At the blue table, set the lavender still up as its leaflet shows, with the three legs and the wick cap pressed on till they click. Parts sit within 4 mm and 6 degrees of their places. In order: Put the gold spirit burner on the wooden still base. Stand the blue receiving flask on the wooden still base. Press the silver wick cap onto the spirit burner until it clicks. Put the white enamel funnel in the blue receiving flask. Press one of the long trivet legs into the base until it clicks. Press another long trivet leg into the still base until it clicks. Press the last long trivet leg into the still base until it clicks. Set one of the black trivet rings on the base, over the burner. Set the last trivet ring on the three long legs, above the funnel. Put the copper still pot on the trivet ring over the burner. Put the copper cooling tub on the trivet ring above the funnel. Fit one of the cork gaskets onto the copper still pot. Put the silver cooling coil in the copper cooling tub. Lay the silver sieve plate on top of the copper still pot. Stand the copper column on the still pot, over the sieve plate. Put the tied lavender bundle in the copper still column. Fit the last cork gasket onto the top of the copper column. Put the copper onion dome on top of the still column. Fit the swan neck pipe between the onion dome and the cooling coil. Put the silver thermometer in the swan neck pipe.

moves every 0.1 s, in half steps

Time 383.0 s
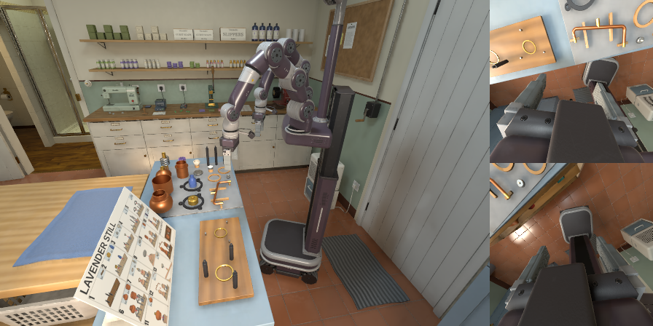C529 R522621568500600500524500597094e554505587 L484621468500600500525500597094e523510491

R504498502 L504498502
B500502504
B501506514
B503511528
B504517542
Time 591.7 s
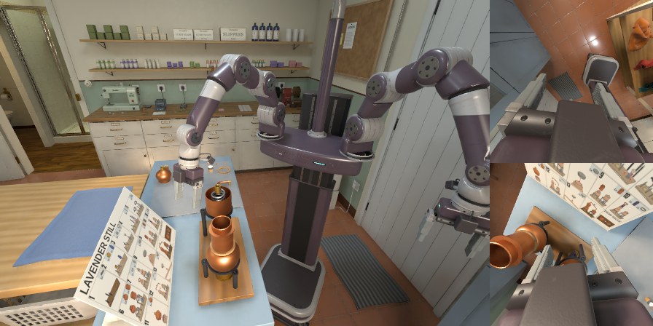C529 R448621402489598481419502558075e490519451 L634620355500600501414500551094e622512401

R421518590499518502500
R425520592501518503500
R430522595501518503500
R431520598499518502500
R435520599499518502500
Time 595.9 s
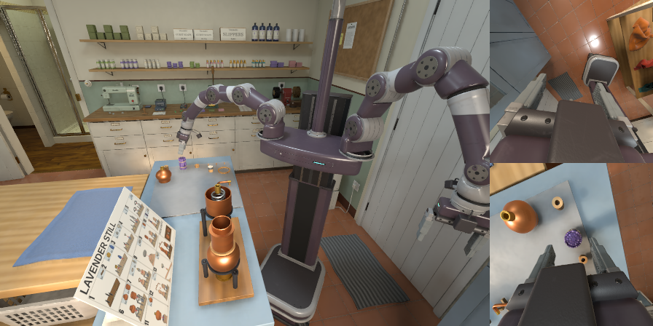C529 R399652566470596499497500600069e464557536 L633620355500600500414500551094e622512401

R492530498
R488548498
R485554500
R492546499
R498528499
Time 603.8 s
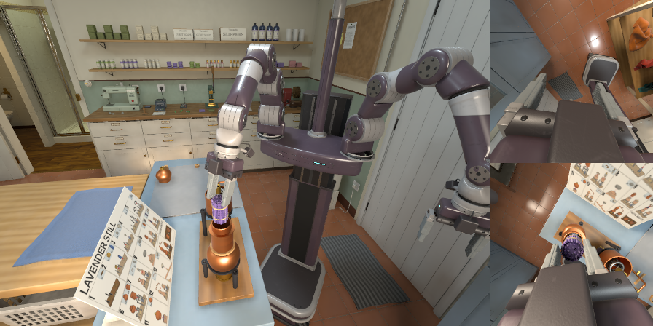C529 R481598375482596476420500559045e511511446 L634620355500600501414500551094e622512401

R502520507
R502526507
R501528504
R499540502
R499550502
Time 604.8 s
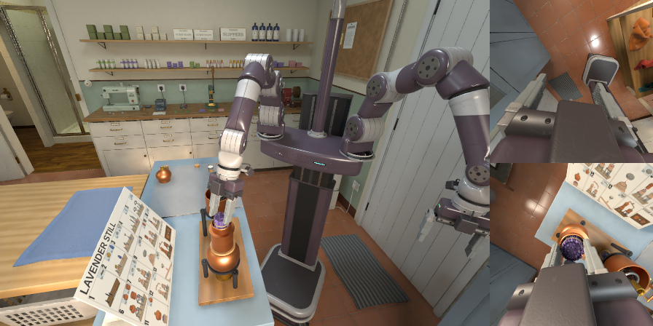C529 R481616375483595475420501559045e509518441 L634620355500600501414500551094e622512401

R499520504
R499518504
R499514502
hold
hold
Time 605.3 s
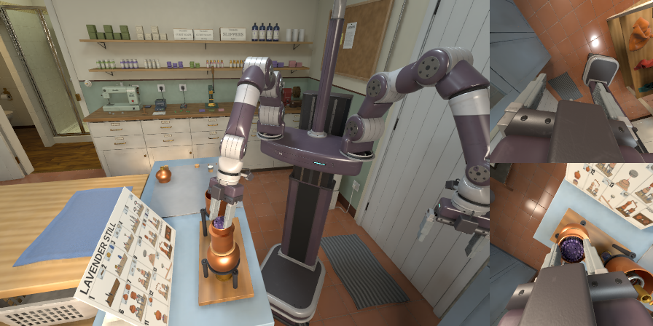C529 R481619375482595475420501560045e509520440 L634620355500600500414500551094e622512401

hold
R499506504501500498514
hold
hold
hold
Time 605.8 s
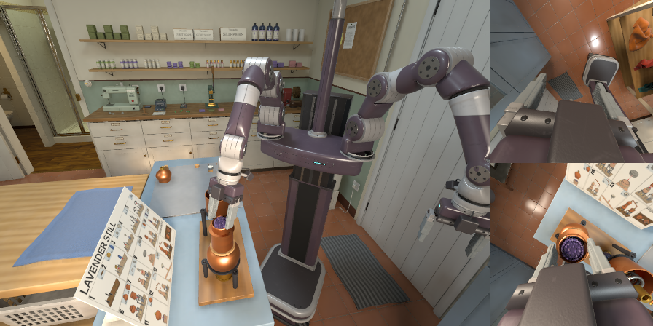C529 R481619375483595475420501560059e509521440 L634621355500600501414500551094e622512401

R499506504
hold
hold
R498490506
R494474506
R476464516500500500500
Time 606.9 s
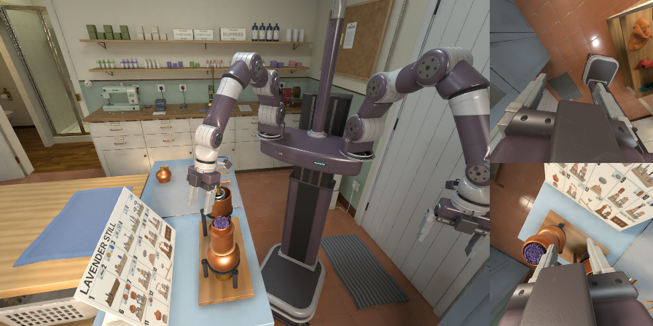C529 R461617389484597480419499559059e500518446 L634620355500600501414500551094e622512401

R418526581506500500500
R423524585506500500504
R426524588507500498500
R429526591507498498504
R434526595
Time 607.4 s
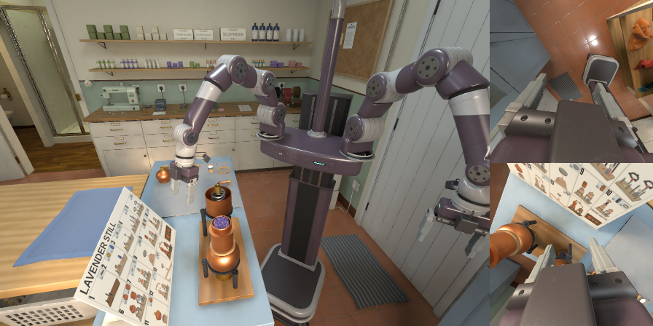C529 R442624411486598484418498557068e488520454 L634620355500600501414500551094e622512401

R440526596504500499503
R443526600504500499500
R449528603505498497504
R454526605
R460526607503500497504
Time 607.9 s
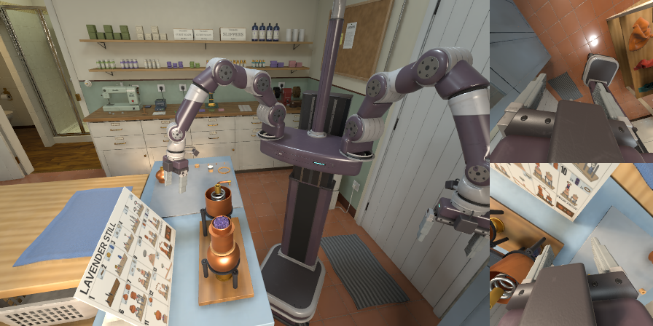C529 R428631437488598486418498556079e477523465 L633620355500600501414500551094e622512401

R466528609503500497500
R472528609503498497504
R478526610
R482526610503498499504
R488528610501500498500
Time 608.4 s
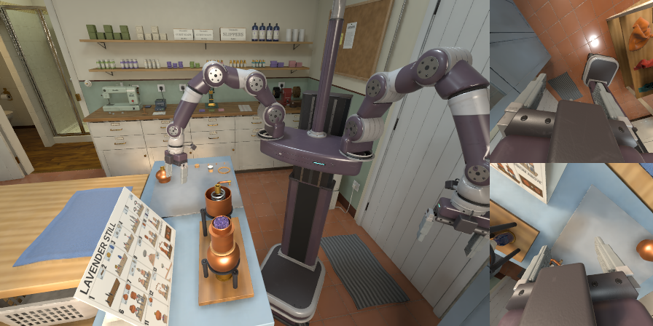C529 R421638464491599487416500555087e469527480 L633620355500600501414500551094e622512401

R494528611501500498504
R500528613501498498500
R506528613501498498503
R511528612498498499500
R518528610
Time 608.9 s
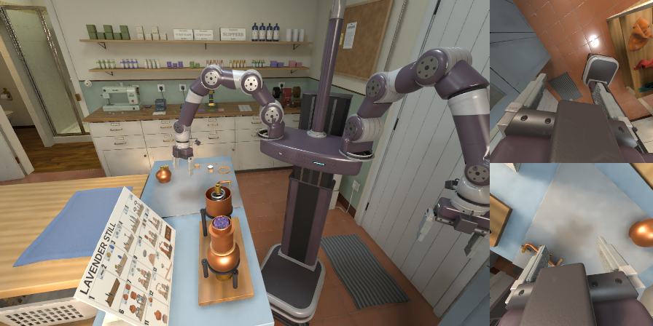C529 R422646493493599485416502554094e465532497 L633620355500600501414500551094e622512401

R524528610498500499500
R531530608498498499500
R536530604498498499500
R540528601498498499500
R545528598497500501500e513518571 Le500502500
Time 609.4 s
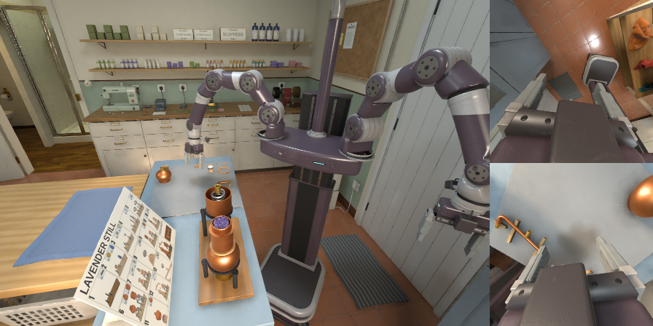C529 R430653520494598482415504552094e467537516 L633620355500600500414500551094e622512401

R550528595497500503500
R555530591497498503500
R560530588497498501500
R565530586497498503500
R573530582497500503500
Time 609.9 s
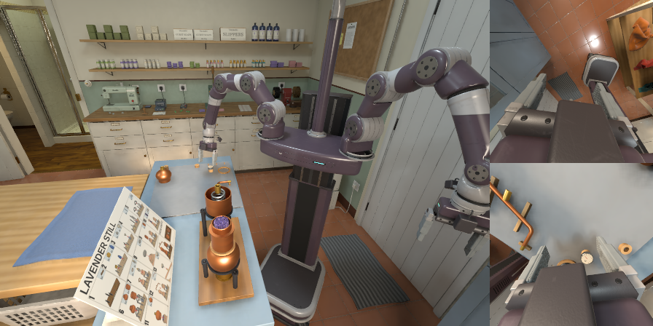C529 R445661543491597477414504551094e475543535 L633620355500600500414500551094e622512401

R577532577496500505500
R578532571498498506500
R575528561498498506500
R568524551498500506500
R552518535
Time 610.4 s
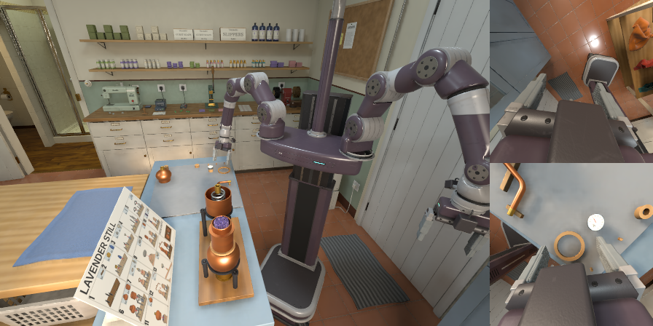C529 R463668560485595474414501551094e488551549 L634620355500600500414500551094e622512401

R534512519
R514506509502500501500
hold
hold
R501498498
hold
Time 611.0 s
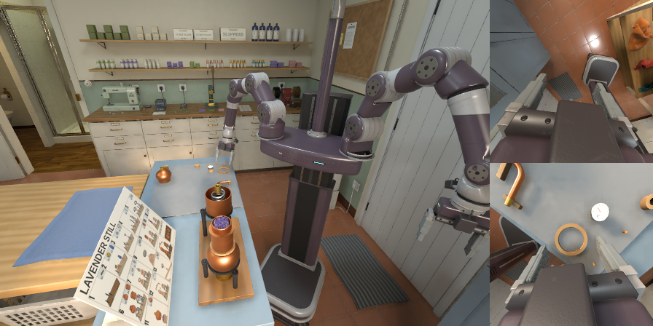C529 R466670561485596475414500551094e491552552 L633620355500600500414500551094e622512401

hold
hold
hold
R501498498
R501498496
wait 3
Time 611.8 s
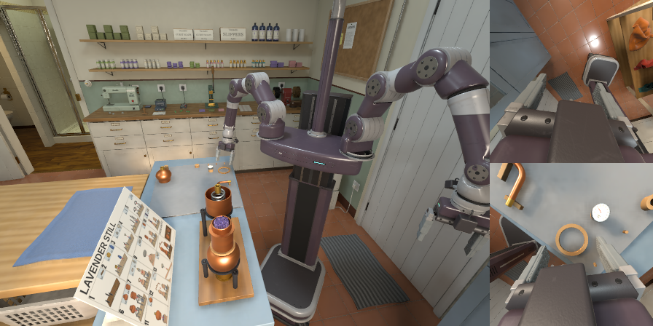C529 R466669561485596475414500551094e491552551 L634620355500600500414500551094e622512401

R500516494
R497532489
R494548486
R492554485
R495546488
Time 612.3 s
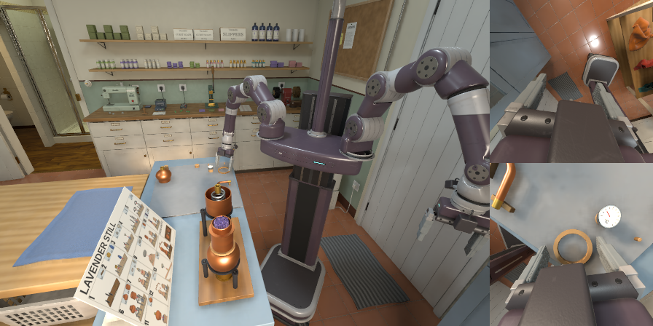C529 R465680558485595474414500550094e489560552 L634620355500600500414500551094e622512401

R499528496
hold
R502502501500500500500
hold
hold
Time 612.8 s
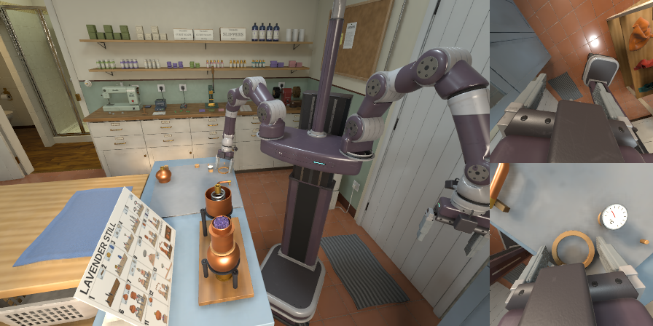C529 R465682558485595474414500550093e489564552 L634620355500600500414500551094e622512401

R501500498500500500460
R501500498500500500460
R501500498500500500460
R500500500500500500490
R500500500500500500490
R500500500500500500490
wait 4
R498484499
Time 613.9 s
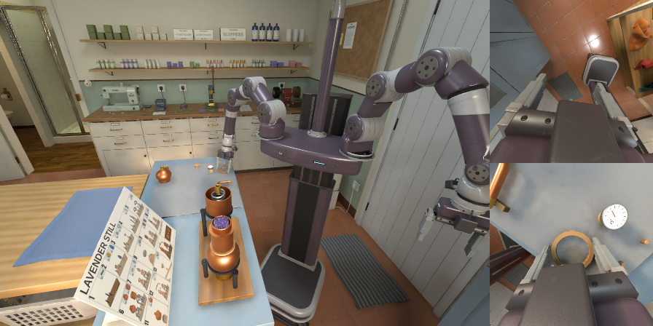C529 R465682558485595474414500550078e489564552 L634620355500600500414500551094e622512401

R497466497
R494450494
R485444487
R465444472501498496500
R446450458502498494500
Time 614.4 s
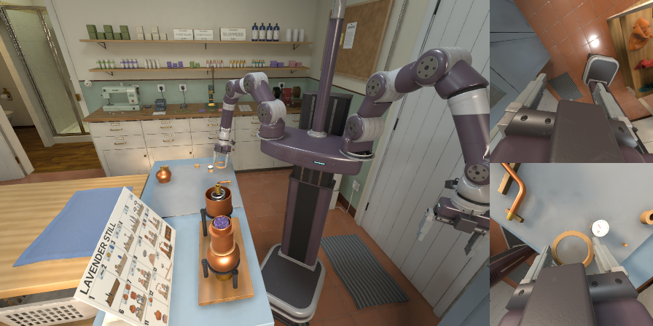C529 R460669554487596476413501550078e487552548 L634620355500600500414500551094e622512401

R431458445502496494500
R426464435501496496500
R429466427503498497500
R432464422503498499500
R437466415503496499500
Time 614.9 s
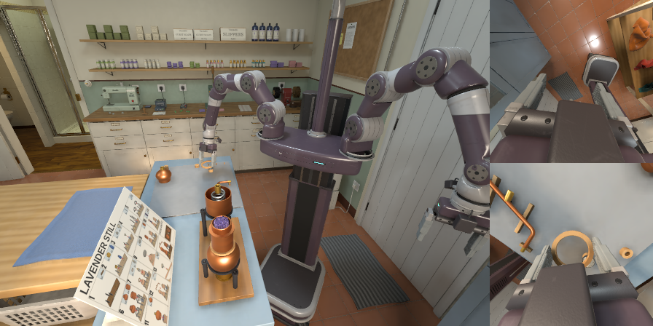C529 R442660536491597479412502548078e475544533 L633620355500600500414500551094e622512401

R442466412503496499500
R446466412503498499500
R451466409501498498500
R455468404501498498500
R460468399502498501500
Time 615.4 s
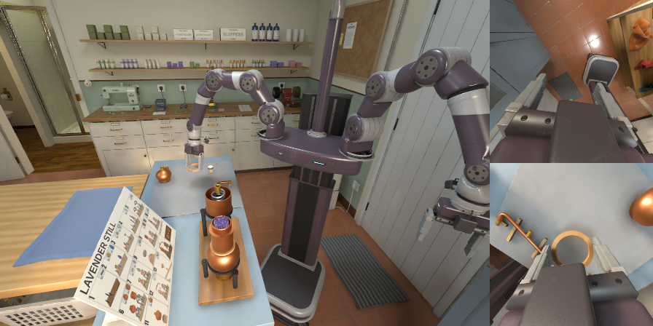C529 R428652512493598482411503546078e467537515 L633620355500600500414500551094e622512401

R465466397502498501500
R472466397
R478468397499498502500
R483468396501496503500
R489468394
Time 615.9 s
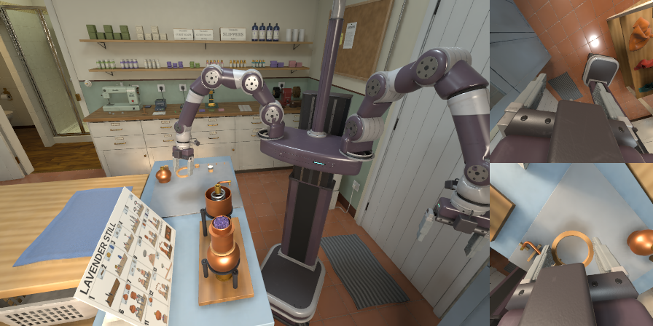C529 R422644488493598484411501545078e466531497 L633620355500600500414500551094e622512401

R496468392
R501468391499498502500
R505468392
R511468392497498501500
R517468392497498501500
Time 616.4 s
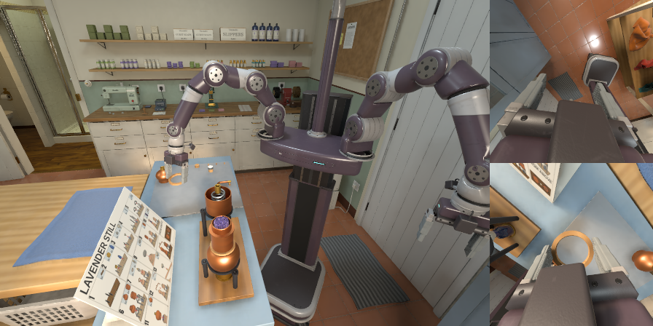C529 R423636457492598484410499543078e469526480 L633620355500600500414500551094e622512401

R525468395497496503500
R529468396
R534470398497498501500
R538470399497498501500
R544470401496498501500
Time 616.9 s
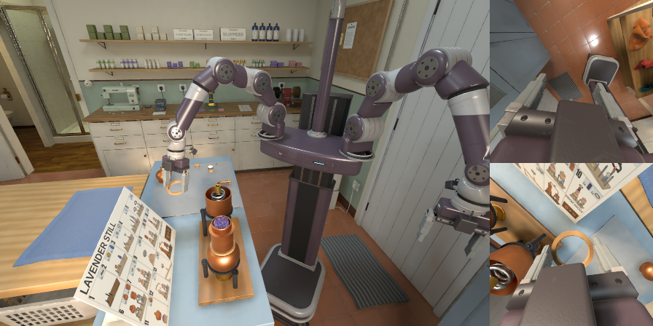C529 R431628430490598483409497542078e477522466 L633620355500600500414500551094e622512401

R550470401496498501500
R555470404495498503500
R559470407495496503500
R564470411
R568472412496498499500
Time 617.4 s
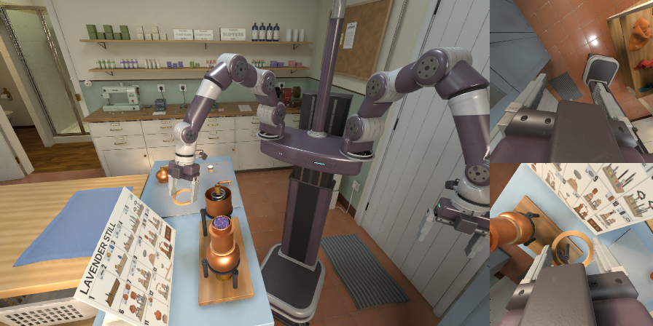C529 R446621405488597480408497540078e488519455 L634620355500600500414500551094e622512401

R571472415494498500500
R576472419494496500500
R578470424494496500500
R582470427494498498500
R584472432494498498500
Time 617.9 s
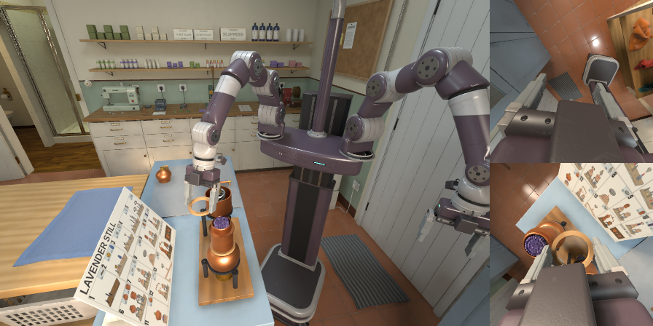C529 R467614384488596476408498539078e500517447 L634620355500600500414500551094e622512401

R584476439494498498500
R573492450494498498500
R555508465494498498500
R531520482
R512524495
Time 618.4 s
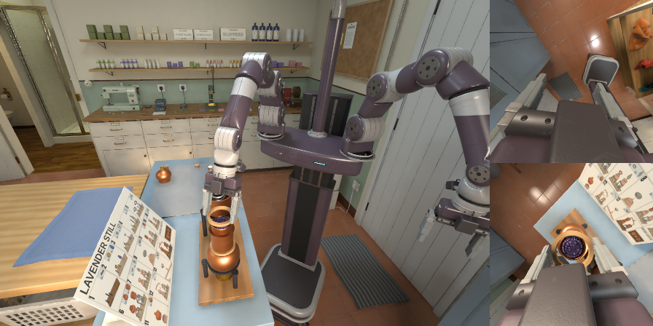C529 R481614374489596473407500537078e508517442 L634621355500600501414500551094e622512401

R502516501
hold
hold
hold
hold
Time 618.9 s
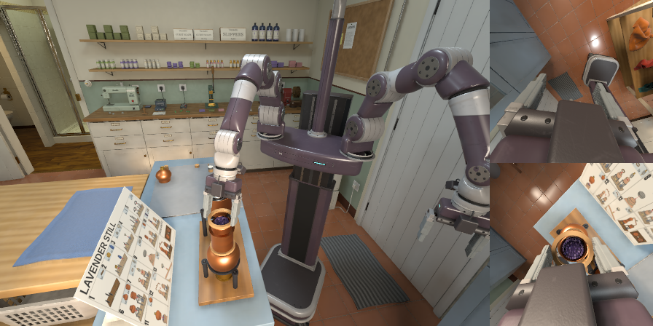C529 R481616374489595473407500537078e507519441 L634620355500600501414500551094e622512401

hold
R498498506
hold
hold
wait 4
R499508502
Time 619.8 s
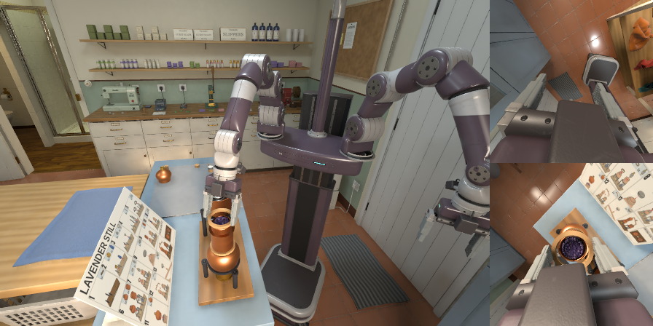C529 R481616375489596473407500537078e507518441 L634620355500600501414500551094e622512401

R499516502
R499520502
R499520504
R499518504
R499516504
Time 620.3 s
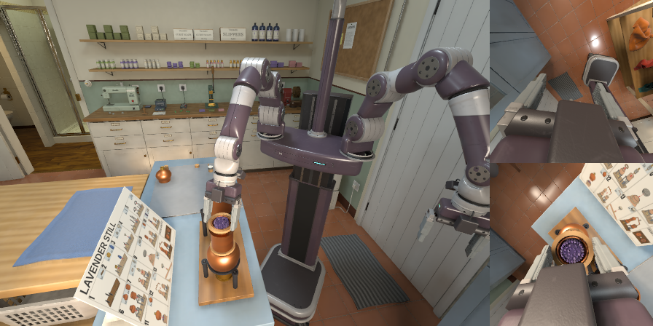C529 R481621374489596473407500537078e507521439 L634621355500600501414500551094e622512401

R499516502
R501516504
R501512504
R499508502
R499504502
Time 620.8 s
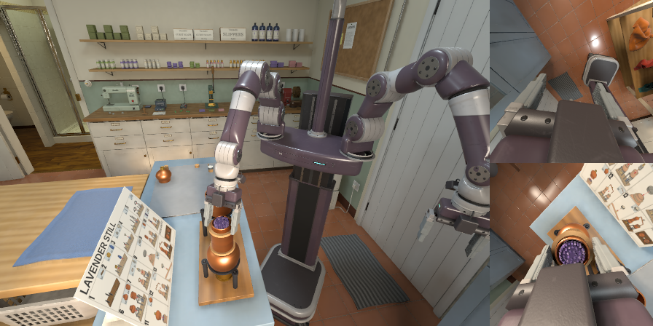C529 R481625374489596473407500537078e506523438 L634620355500600501414500551094e622512401

hold
hold
R499502504500500500516
hold
hold
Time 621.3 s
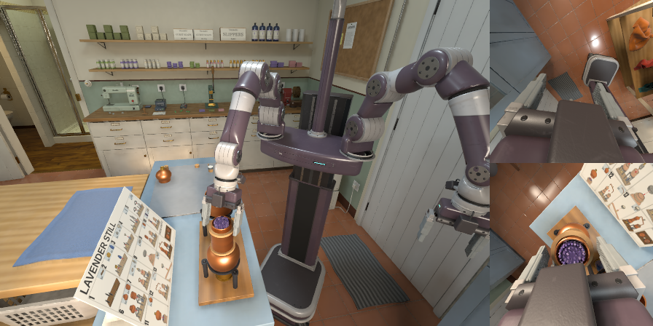C529 R481625375489596473407500537094e506524438 L634621355500600501414500551094e622512401

R499498502
hold
hold
R499482504
R496462505
R484442512500502500500
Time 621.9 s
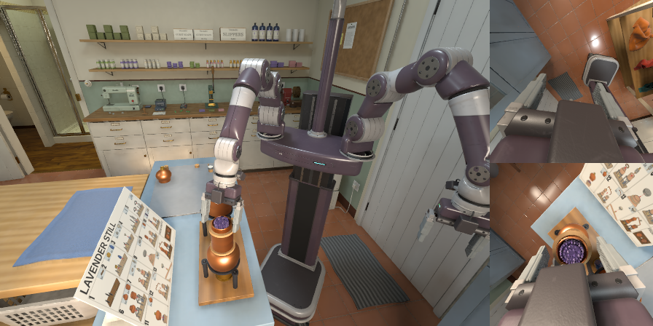C529 R481620375489596473407500537094e506521439 L634621355500600501414500551094e622512401

R468436521500506500500
R442454536500512500500
R423484551500518500500
R409510562501520498500
R406520565500520500493
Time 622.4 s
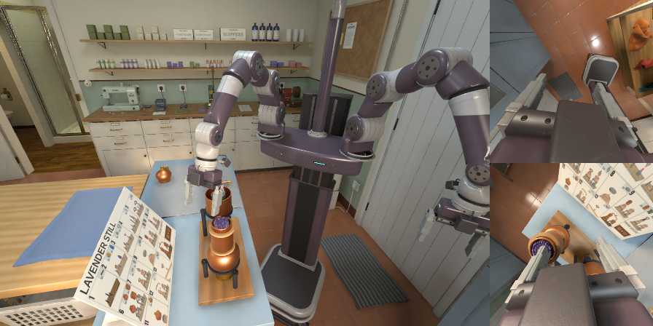C529 R463615386486596474413501549091e501516447 L634620355500600501414500551094e622512401

R409522570500522500500
R411522575501522503493
R413522577501520503500
R414522580502520501493
R417522583500520500500
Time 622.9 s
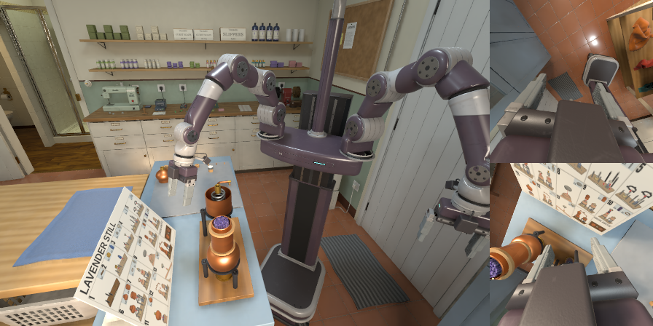C529 R441621405482596477423501564073e489519453 L634620355500600501414500551094e622512401

R419522584499520502494
R420522586501520503500
R424520589501522503493
R427522590501522503500
R431520593501520503494
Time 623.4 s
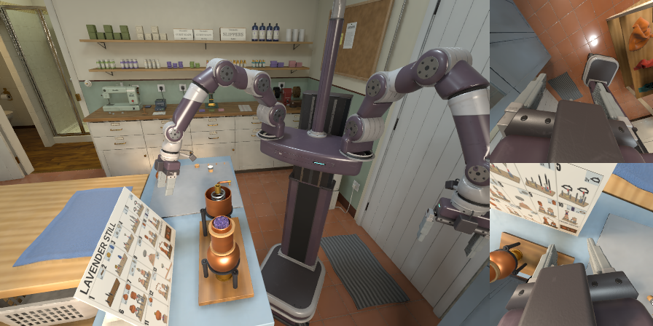C529 R421626426477596481436500577054e478523463 L634620355500600501414500551094e622512401

R432522596502520501500
R436522597502520501493
R438522598501520503500
R441520601501520503500
R445520602502520501500
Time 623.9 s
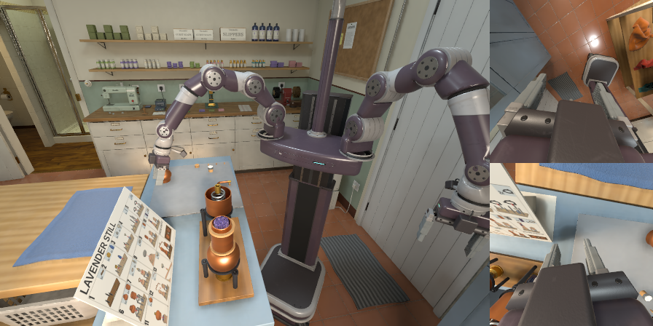C529 R404632451475596486451500587047e468529474 L633620355500600501414500551094e622512401

R449520603502520501500
R450520604499518502500
R454520607499518502497
R457522608501520503497
R461522609502520501500
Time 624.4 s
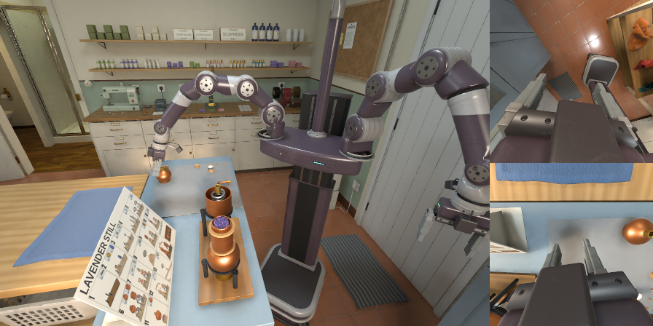C529 R392638478473596490466500594044e460536488 L633620355500600500414500551094e622512401

R463520610502520501500
R465520611501520503500
R469520610501520503500
R475520612499520502500
R478520615499520502500
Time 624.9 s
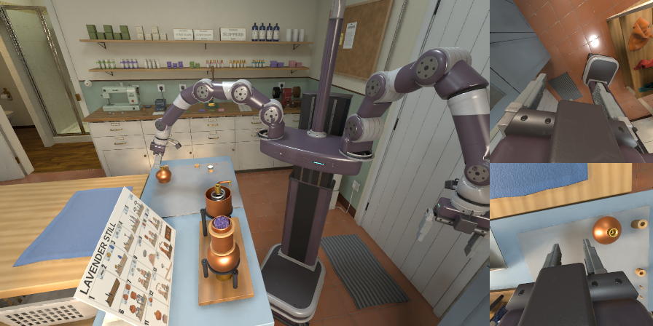C529 R384644507471596494483501599044e455546502 L633620355500600501414500551094e622512401

R481520614502518501500
R484518604502518501500
R490516591501516503500
R494510565499512502500
R497504541
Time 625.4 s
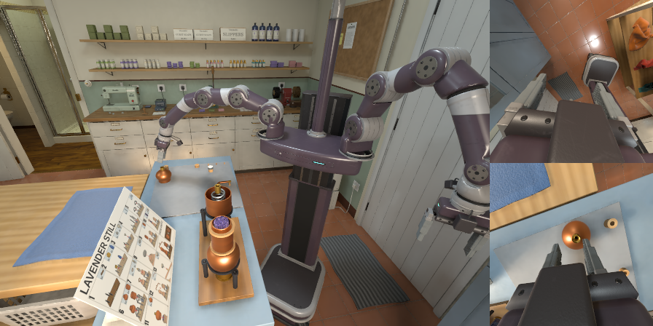C529 R380648529471596498496501600044e454556515 L633620355500600500414500551094e622512401

R500502519502504501500
hold
hold
hold
hold
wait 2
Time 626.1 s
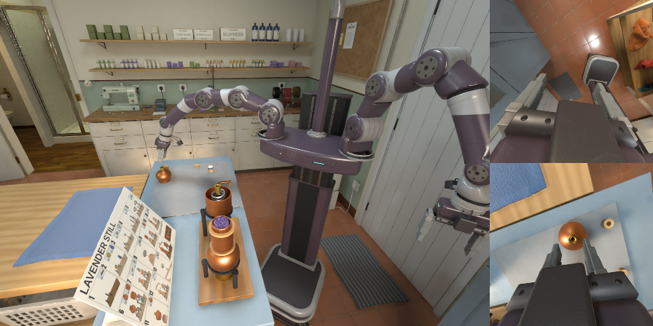C529 R380649530470596499497500600044e454558516 L633620355500600500414500551094e622512401

R504496499
R505496497
hold
hold
hold
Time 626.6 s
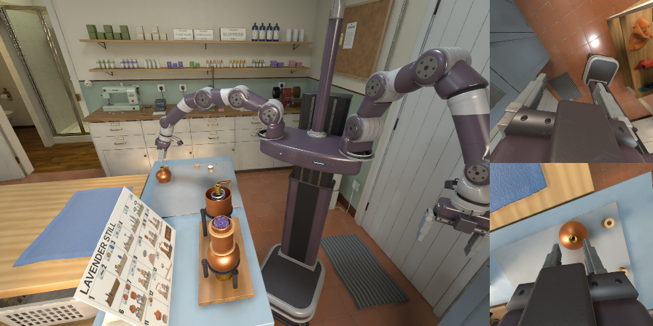C529 R380648530471596499497500600044e454557515 L633620355500600500414500551094e622512401

R497508501
R494520500
R490538499
R485550500
R489554501
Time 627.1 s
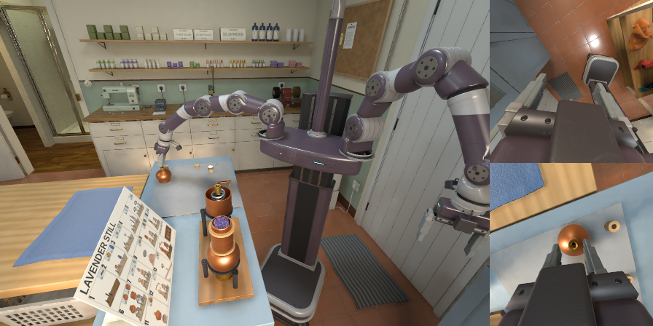C529 R377657530471596499497500600044e453567515 L633620355500600500414500551094e622512401

R496546501
R499532502
R502518501
hold
R502500501
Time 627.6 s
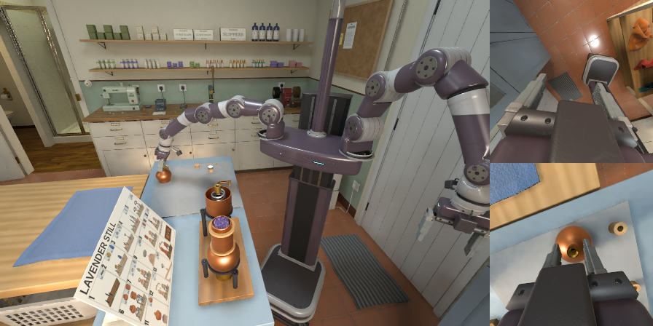C529 R377664530471596499497500600044e453576515 L633620355500600500414500551094e622512401

hold
hold
hold
R502496501500500500460
R502496501500500500460
R502498501499500502471
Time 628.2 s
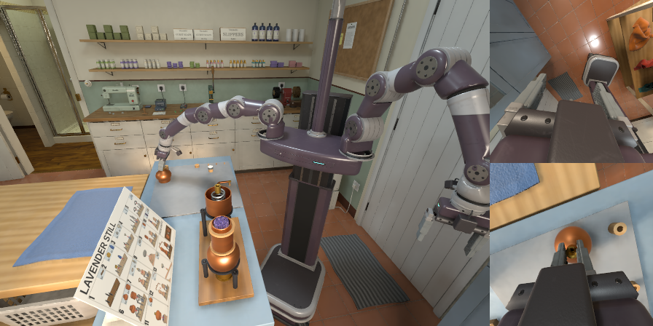C529 R377664530471596499497500600022e453576515 L633620355500600500414500551094e622512401

hold
hold
R503498499
hold
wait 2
R503482499
